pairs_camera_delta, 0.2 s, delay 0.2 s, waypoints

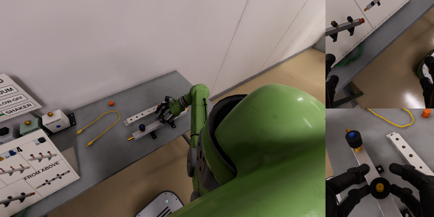R -16 44 755, -73 46 51, -7 -79 61, 28, tips 18 -22 146, 18 22 147, -18 22 147, -18 -22 147. L -534 459 449, -3 1 100, 97 26 3, 126, tips 18 74 147, 18 -74 147, -18 -74 147, -18 74 147. Base. Head -37 52. Camera 746, 0 -62 -79

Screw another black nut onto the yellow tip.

R: position x=+0 y=+0 z=+0 rotation rx=-0.1 ry=+0.1 rz=+0.1 grip=+15 thumb thumb_x=+0 thumb_y=-8 thumb_z=+0 index index_x=+0 index_y=+8 index_z=+0 middle middle_x=+0 middle_y=+7 middle_z=-1 ring ring_x=+0 ring_y=-8 ring_z=-1 | L: position x=+0 y=+0 z=+0 rotation rx=+0.0 ry=+0.0 rz=+0.0 | base forward=+0 left=+1 turn_left=+0.0
